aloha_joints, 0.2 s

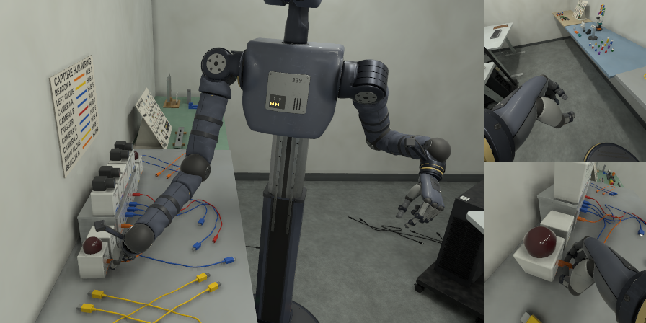R joints 22 5 5 57 -36 -104 162, 447 -424 25, 16 -45 -88, -94 -33 0, 0, tips 16 36 106, 18 58 108, 5 40 64, -10 38 60, -20 38 54. L joints -46 13 52 137 70 -67 8, 264 373 239, 19 -49 -85, -93 -37 0, 17, tips 15 -24 124, 15 -69 125, 6 -43 74, -10 -40 66, -22 -39 59. Torso joints 909. Base. Camera 1251 155 776, -89 -22 -40, -26 96 5
[-0.795, 0.219, 0.899, 2.387, 1.226, -1.175, 0.146, 0.18, 0.015, -0.024, 0.124, 0.015, -0.069, 0.125, 0.006, -0.043, 0.074, -0.010, -0.040, 0.066, -0.022, -0.039, 0.059, 0.386, 0.083, 0.085, 1.001, -0.633, -1.817, 2.829, 0.00, 0.016, 0.036, 0.106, 0.018, 0.058, 0.108, 0.005, 0.040, 0.064, -0.010, 0.038, 0.060, -0.020, 0.038, 0.054, 0.909, 0.000, 0.000, 0.000]

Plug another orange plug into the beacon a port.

[-0.794, 0.220, 0.897, 2.387, 1.224, -1.175, 0.147, 0.17, 0.015, -0.024, 0.124, 0.015, -0.069, 0.125, 0.006, -0.043, 0.074, -0.010, -0.040, 0.065, -0.021, -0.039, 0.059, 0.365, 0.084, 0.075, 1.038, -0.637, -1.812, 2.808, 0.00, 0.016, 0.035, 0.105, 0.018, 0.058, 0.108, 0.006, 0.041, 0.064, -0.010, 0.038, 0.059, -0.021, 0.038, 0.055, 0.909, 0.000, 0.000, 0.000]
